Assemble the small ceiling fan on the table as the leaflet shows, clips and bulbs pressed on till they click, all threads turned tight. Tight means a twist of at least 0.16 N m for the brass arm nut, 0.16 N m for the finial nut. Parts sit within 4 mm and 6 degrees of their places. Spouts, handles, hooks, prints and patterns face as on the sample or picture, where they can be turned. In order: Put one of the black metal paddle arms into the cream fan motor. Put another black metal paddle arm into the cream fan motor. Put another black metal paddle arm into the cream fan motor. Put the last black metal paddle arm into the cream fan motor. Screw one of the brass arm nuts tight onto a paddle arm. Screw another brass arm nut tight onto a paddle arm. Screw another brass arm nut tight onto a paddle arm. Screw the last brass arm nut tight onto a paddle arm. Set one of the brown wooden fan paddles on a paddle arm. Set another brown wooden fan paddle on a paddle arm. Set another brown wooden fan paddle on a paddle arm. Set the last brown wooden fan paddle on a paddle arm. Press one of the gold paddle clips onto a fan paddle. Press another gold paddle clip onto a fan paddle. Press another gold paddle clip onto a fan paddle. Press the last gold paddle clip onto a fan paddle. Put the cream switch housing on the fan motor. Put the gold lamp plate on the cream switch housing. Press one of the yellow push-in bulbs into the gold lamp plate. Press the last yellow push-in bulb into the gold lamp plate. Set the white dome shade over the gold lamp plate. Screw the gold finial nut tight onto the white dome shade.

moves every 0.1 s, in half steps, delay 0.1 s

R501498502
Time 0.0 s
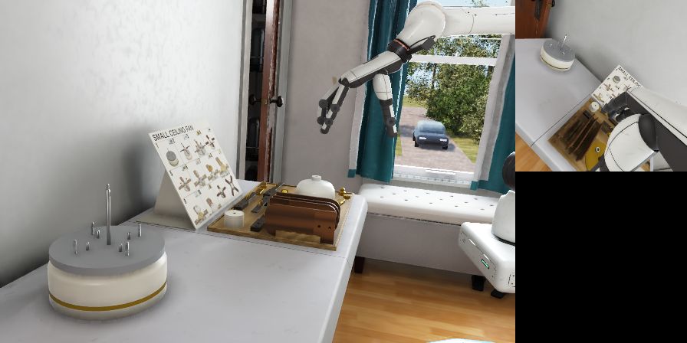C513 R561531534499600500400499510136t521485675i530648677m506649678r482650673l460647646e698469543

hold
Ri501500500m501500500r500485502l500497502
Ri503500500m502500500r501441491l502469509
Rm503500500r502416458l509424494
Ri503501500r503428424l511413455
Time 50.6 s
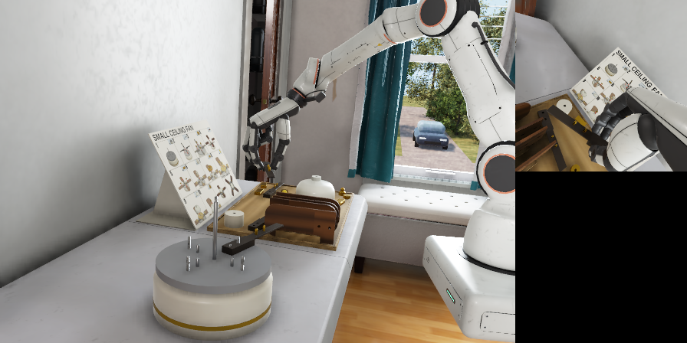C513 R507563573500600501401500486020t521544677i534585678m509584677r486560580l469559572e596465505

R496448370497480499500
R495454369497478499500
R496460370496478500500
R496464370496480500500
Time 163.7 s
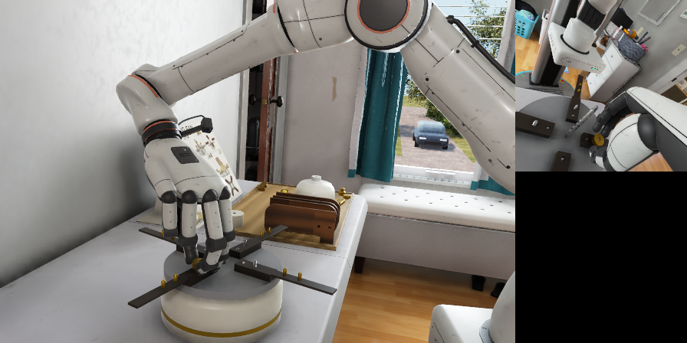C513 R479573425503600494566493425026t520543676i534590678m509590678r486558592l470556582e541477412

R501498497500428500500
R500498496502416499500
R500498496503418497500
R503498497503434497500
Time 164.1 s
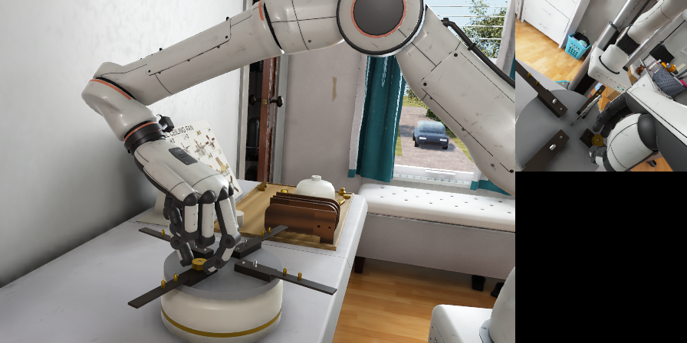C513 R479572424505600496594494468026t520543676i534590678m509590678r485557593l469555584e537479407

R504498499501454497500
R502498499502476499500
R502500499502490499500t501500500
hold
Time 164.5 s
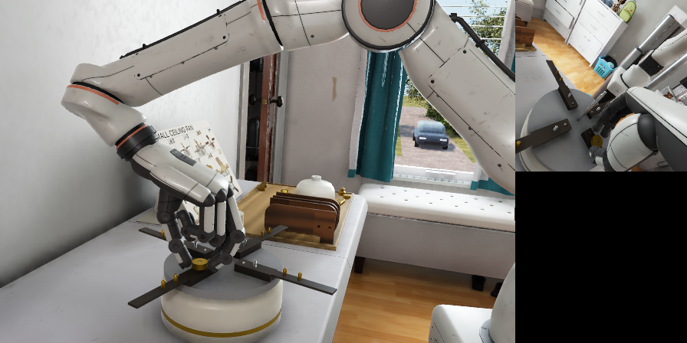C513 R479572424507600499600493497026t521543676i534590678m509590678r485557593l469555584e537478401

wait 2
R500500500t500504500i500496500m500495500
R499500498
R499502498498502501500m500495500
R499502498t500498500i500496500m500496500
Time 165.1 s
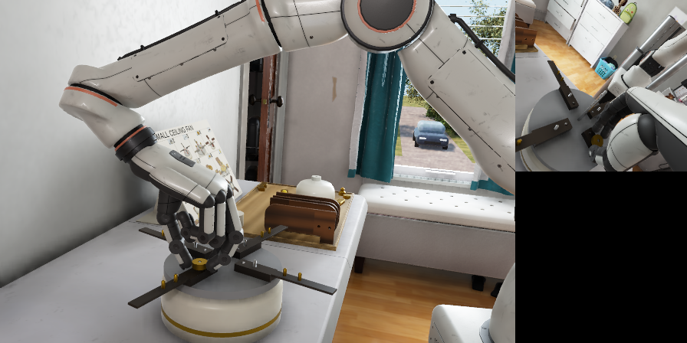C513 R479572424507600500600493497021t521544676i534588678m509587678r485557593l469555584e537478400

Ri500496500
R500500500500502500500t500499500i500501500m500499500
R500500500500512500500t501515497i499495498m499494497r500500498l501500499
R500500500500526500500t503529491i498489496m499488494r500500496l501501496
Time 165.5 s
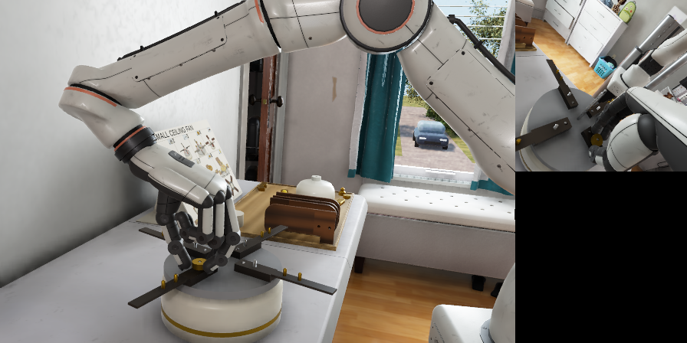C513 R479573424508600499600492496020t521543676i534585678m509584678r485557593l469555584e536479401

R501500502500542500500t504537486i497483494m499483492r500500496
R503498501500554500500t505534487m499483492r500500496l501501496
R503498501499560503500t507534486i496483494m499481491r500501496l501501497
R503498501499562503500t509534486r500501496l501501497
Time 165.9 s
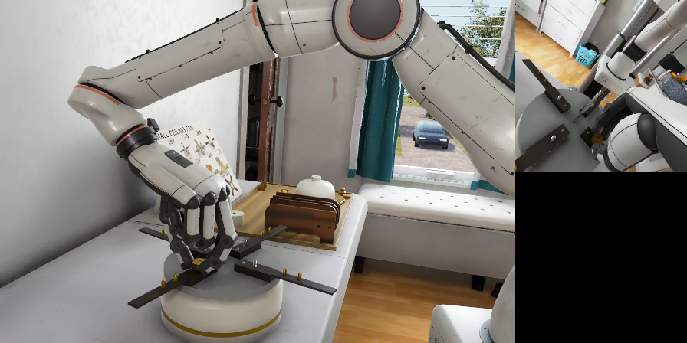C513 R479573424508600498594492467013t517549675i534584677m509584678r486557589l470556580e536481405

R503498503499560503500t511533487m499482491r500501496l501501497
R503496503499554503500t511530489i497484494m500487494r500501496l500501497
R503496503499544503500t512528490m500488495r500501496l500501497
R503496501498528501500t513526491i497487495m500489495r500501496l500501497
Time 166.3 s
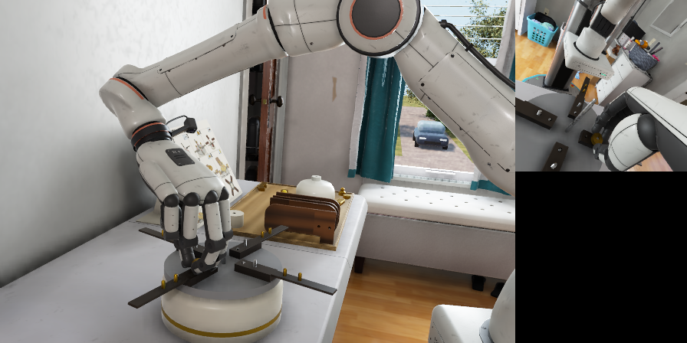C513 R479573424505600495571493430011t515550675i534584678m508580677r486558584l470558576e539479411

R503498501499514503500t514523492i497488496m499490495l500501497
Rt514521493i497489496m499491495r500502498
Rt514520494i497490497r499502498
Ri497489496
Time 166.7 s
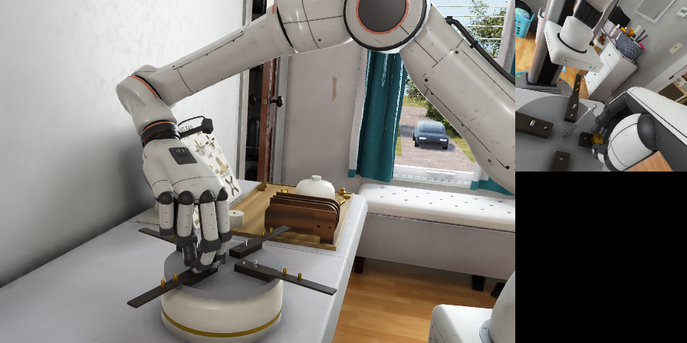C513 R479573424503600494562493422012t519549675i534584677m508582677r486559580l469559573e541478413

Rt508523492i497488496m500488495
Rt508524491i497487495
Rt508525491
Rt508526491i496486495m499487494
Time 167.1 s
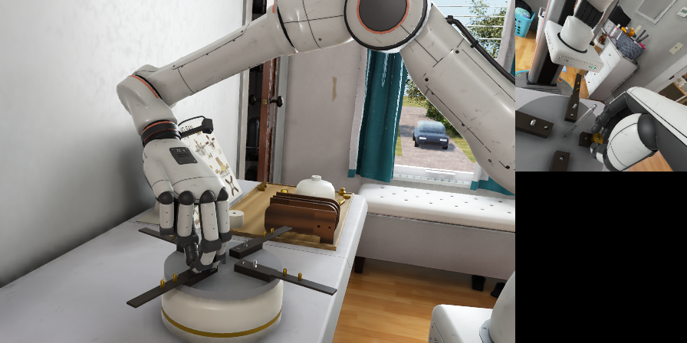C513 R479573424503600494562493422013t521549676i534584678m509582677r485561579l469559572e541477413

R504498499t508527490
hold
hold
R501498497t506520493i498489496m500491496
Rt502507498i499496499m500497499
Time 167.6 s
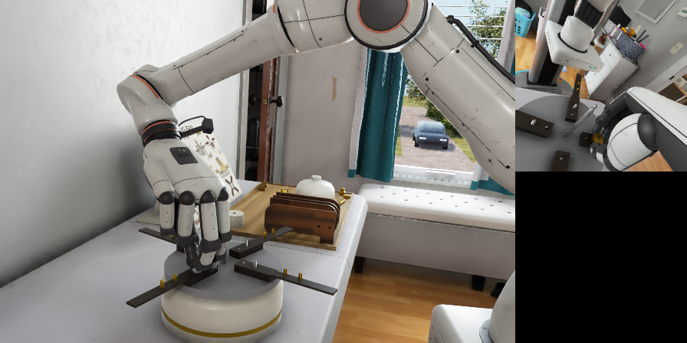C513 R479573424503600494562493422013t521549676i534584677m508582677r485561579l469559572e542477412

Rt500499500i500501500m500501500
Rt500499500
Rt500499500i500502500m500502500
Rt501498500i500502500m500503500
Rt501497500i500503500m500504500
hold
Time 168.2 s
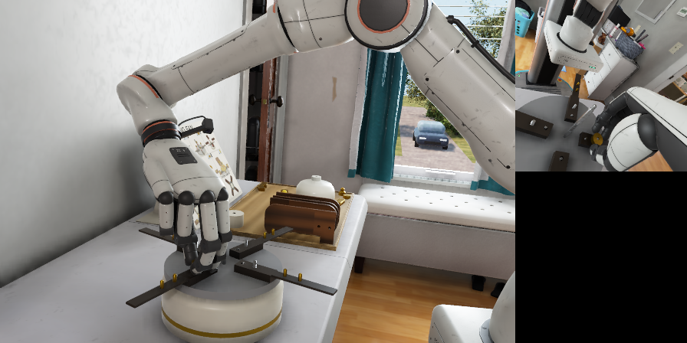C513 R479573424503600494562493422019t520546676i534587678m508584677r485561579l469559572e541477412

Rt500499500m500503500r500499502l500499502
Rm501503500r501496504
Rt500499500r501497509l500497507
Ri500501500r501499506l500499504
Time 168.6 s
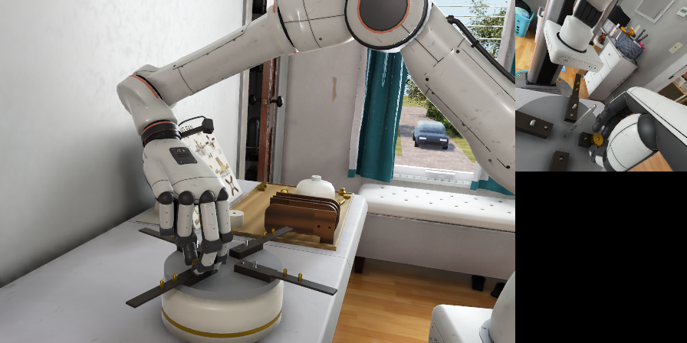C513 R479573424503600494562493422024t521544676i534589678m508589677r486559581l468559574e542477412

Rr500500504l501498508
Rr499500503
R502498499500498500500l501499505
R502498499500486500500r500500503
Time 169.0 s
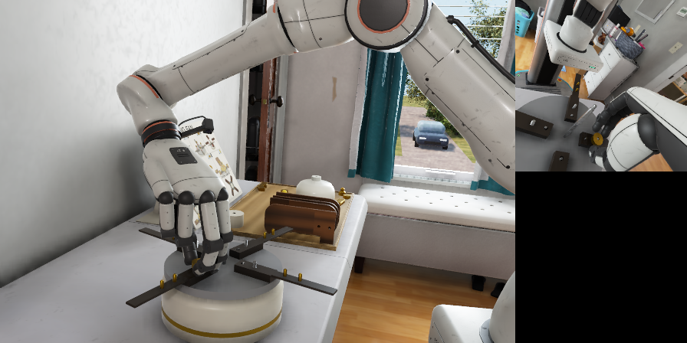C513 R479573424503600494562493422026t521543676i534590678m509590677r486557588l469556582e542477412

R502498499500468500500r500500503l501500502
R502498499500440500500r500500503
R501498497502418499500r500500503
R500498496502416499500
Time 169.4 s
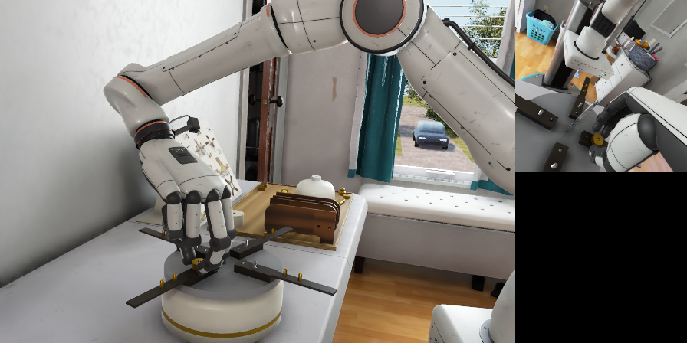C513 R479573424504600494579493440026t521543676i534590678m509590677r486557592l470556585e539479410

R502498495501424497500
R503498497501442497500
R502498499504464499500
R503498501502484499500
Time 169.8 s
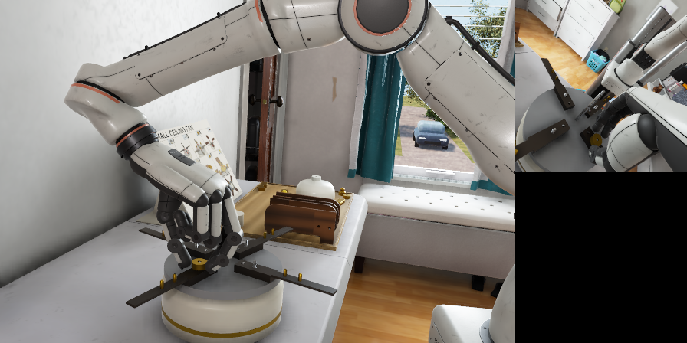C513 R479572424507600497599493489026t521543676i534590678m509590677r486557594l470556585e537479402

hold
hold
R502500499502500499500
hold
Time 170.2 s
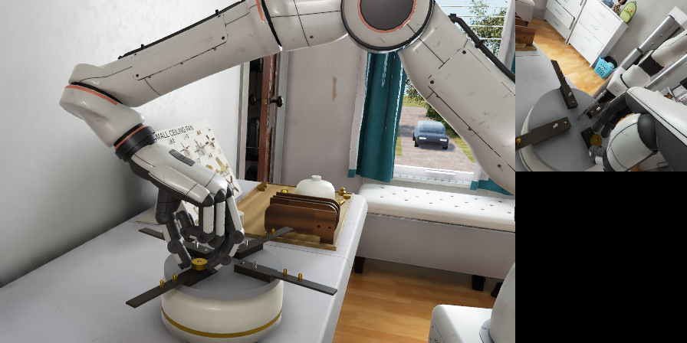C513 R479572424507600498600493497026t521543676i534590678m509590677r486557594l470556585e537478400

Rt500501500i500498500m500498500
R501500502t500503500i500495500m500496500
hold
R500502500t500503501i500495500m500496500
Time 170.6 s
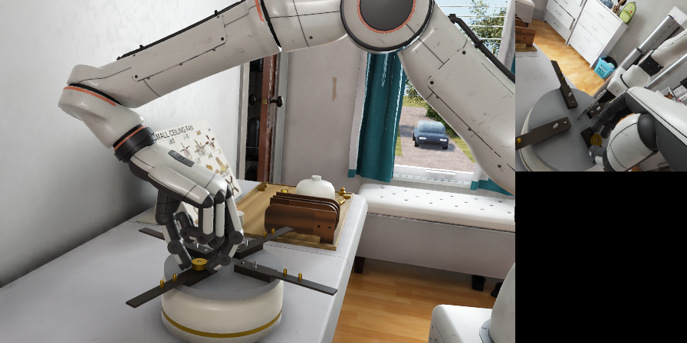C513 R479572424508600499600492497023t521544676i534588678m509588677r486557594l470556585e537478400

Rt500498500i499500500m500501500
Rt501508498i499496499m500497499r500500498l500500498
R502500499500502500500t502522492i498489496m500491495r500500496l500500496
R502500499500512500500t504535486i497483493m499484492r500500496l501500496
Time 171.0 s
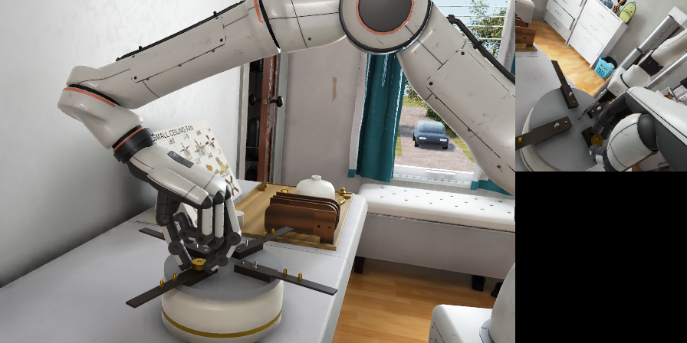C513 R479573424508600499600492497019t521546676i534585678m509586677r486557594l470556585e536479400

R502500499500526500500m499486494r500500496l501501496
R503498501498542501500t504533487i497483493r500500496l501501496
R503498501498556501500i497483494r500500496
R503498501498562501500t507532487m500485493r500501496l500501497
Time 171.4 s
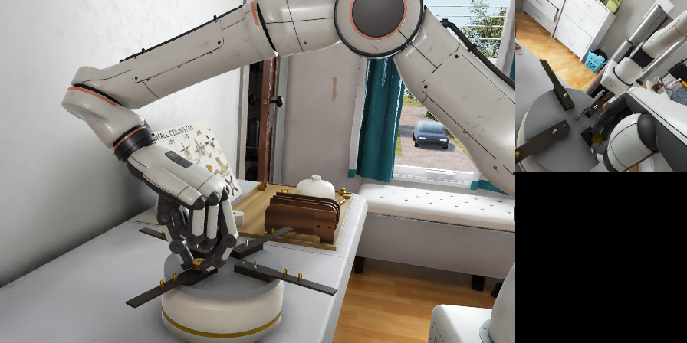C513 R479573424508600498597492479013t519549675i534583677m508583676r486557588l470557579e536480403

R502498499499562503500t510532488i496485495r500501496l500501497
R501498497499562503500
R502498499500558500500t515532488m498482492r499501496l500501497
R503498501500544500500t515531488m498484492l500501497
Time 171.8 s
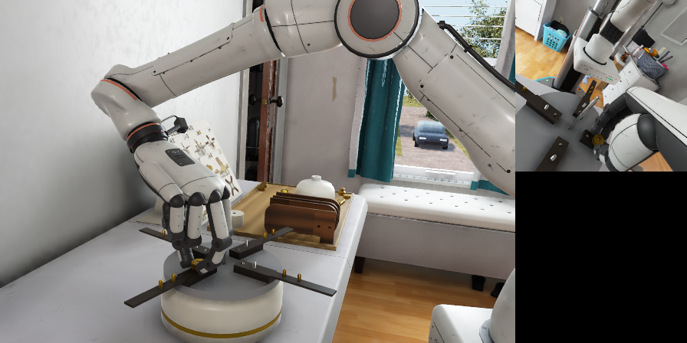C513 R479573424506600495578493438012t513550674i534582677m509584677r486558583l470558575e538480410

R505496502499528503500t516528490m499490496r499501497
R505496502499514503500t516526491i496485494m500492497r500502498l500501499
Rt517525491m500493497
Rt518524492i496487495r500502499
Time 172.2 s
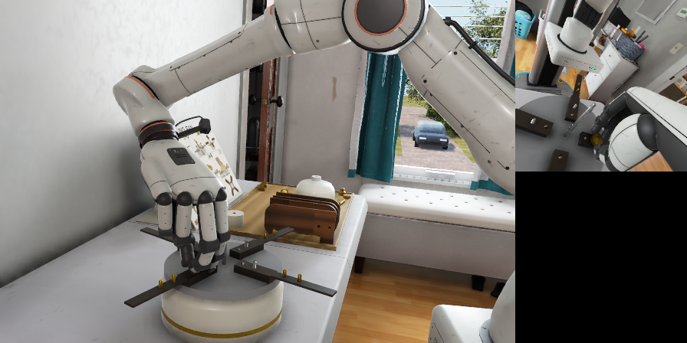C513 R478573424505600494562492422010t513550674i534583678m508581676r486559580l469559573e541478412

Rt518522493i497487495m500493497
Ri497486495m500494497
Rt518522493
hold
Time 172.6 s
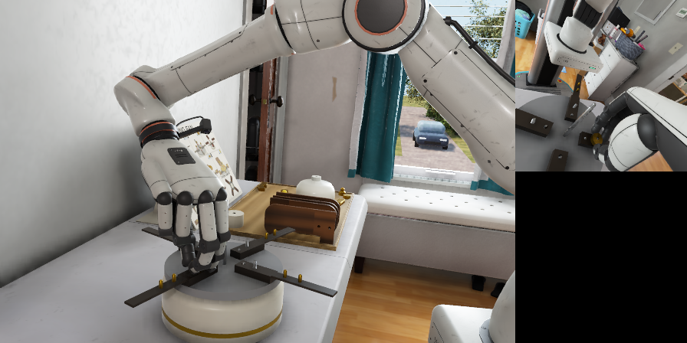C513 R478573424504600494562492422011t515550675i534584678m508581676r486560579l469560572e541478412

Rt518522492
Rt508524491i496485494
Rt505526490i496483493m500491496
Rt504529489i496482493m500489495
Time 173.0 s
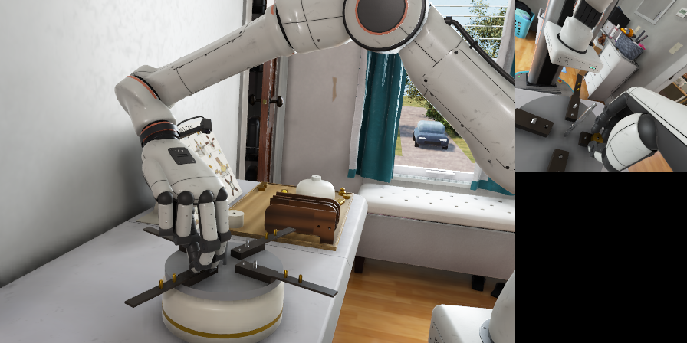C513 R479573424504600494562492422012t526549675i534584678m508582676r486560579l469560572e541478413

Rt504531488i496481493
Rt502516495i498490497m500494498
Rt501500500i500501500m500500501
Rt500499500m500501500
Rt501498500i500502500m500502500
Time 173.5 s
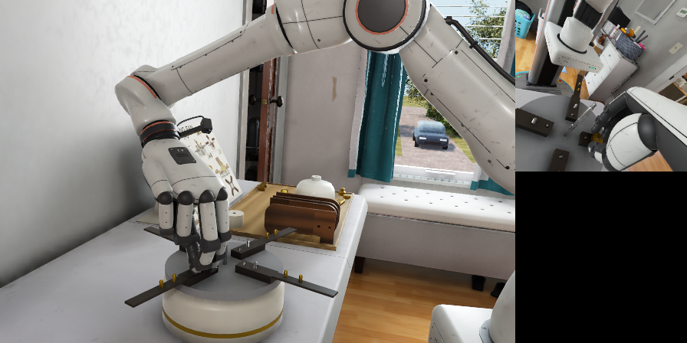C513 R479573424504600494562493422014t526548676i535585678m508582677r486560579l469560572e541478412

Rt500498499m500502499
Rt501498500i500502500m500503500
Rt500498500i499503500m500503500
Rm500502500
Rt499499500i500503500m500502500r500499502l500499502
Rt497499501m501503501r500495505l501497507
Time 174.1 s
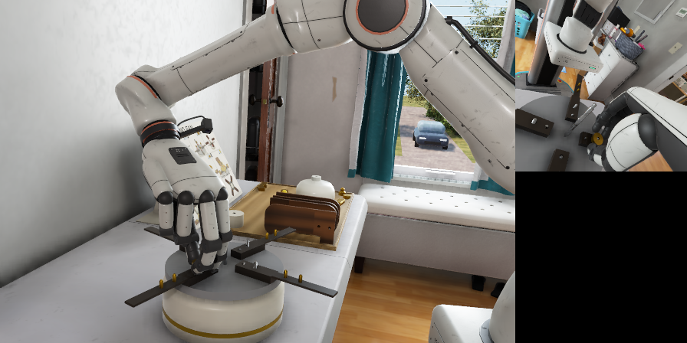C513 R479573424504600494562492422022t526545676i534589678m508587677r486560579l469560572e541478413

Rt497498501i500501500m501503501r500498509l501498505
Rt497498501r500499505l501498507
Rt498499500r500500504l501499506
Rm500501500r500500503
